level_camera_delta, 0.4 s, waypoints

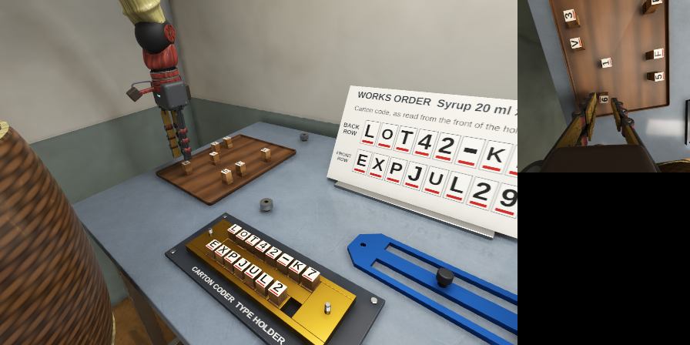R -228 295 681, 0 100 -1, 63 0 -77, 30. Base. Camera 370, -4 49 87, 100 9 0

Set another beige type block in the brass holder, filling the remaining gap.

R500518501 B500500500
